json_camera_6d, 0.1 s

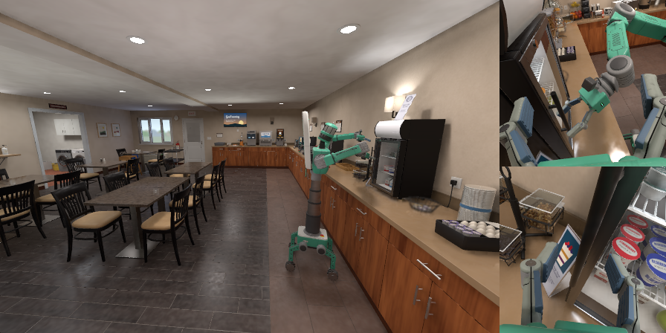R 1327 -88 2061, 88 31 37, 33 18 -93, 60. L 1274 -292 2109, -19 41 -89, -98 -12 15, 116. Base. Camera 1556, 0 -98 -19
{"right": {"position": [1.327, -0.088, 2.061], "rotation": [0.349, -0.936, -0.052, 0.333, 0.176, -0.926], "gripper": 0.060}, "left": {"position": [1.274, -0.292, 2.109], "rotation": [0.051, -0.903, -0.427, -0.981, -0.125, 0.147], "gripper": 0.116}, "base": [0.000, 0.000, 0.000]}

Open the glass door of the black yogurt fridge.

{"right": {"position": [1.326, -0.088, 2.061], "rotation": [0.349, -0.936, -0.052, 0.333, 0.176, -0.926], "gripper": 0.020}, "left": {"position": [1.274, -0.291, 2.109], "rotation": [0.051, -0.903, -0.426, -0.981, -0.125, 0.147], "gripper": 0.081}, "base": [0.000, 0.000, 0.000]}
